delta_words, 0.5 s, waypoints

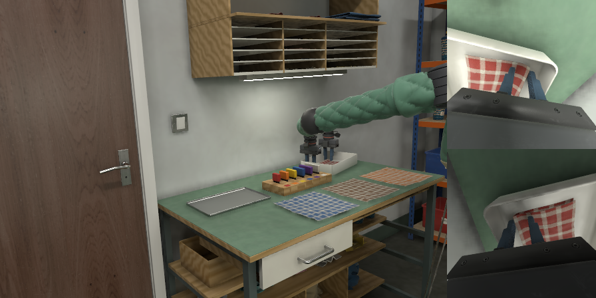R 609 521 2153, 0 100 -1, 74 0 -67, 27. L 464 521 1996, 0 100 0, -74 0 67, 28. Base. Camera 1346, -1 19 98, 100 6 0

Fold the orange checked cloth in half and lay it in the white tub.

R right 1 up 80 near 1 L right 1 up 81 B500500500
